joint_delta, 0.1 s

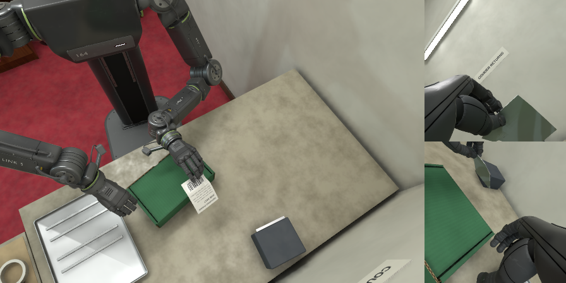R joints 105 32 -122 99 74 -33 40, 562 -64 143, 0 0 -100, 78 62 0, 40, tips 13 14 105, 18 66 106, 3 66 105, -10 67 103, -23 67 92. L joints 22 23 -47 111 -60 -69 75, 579 141 181, 84 27 -48, -45 -14 -88, 0, tips 13 -36 104, 19 -44 105, 3 -43 105, -10 -39 101, -23 -40 92. Torso joints 721. Base. Camera 797 96 950, -37 16 -92, 34 94 3

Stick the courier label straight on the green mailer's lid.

R500500500500499500501499t500500500i500499500m500500499r500500500 L421367492508353463442501t501485494i498508496m501507497r500500500l499499500 B500500500
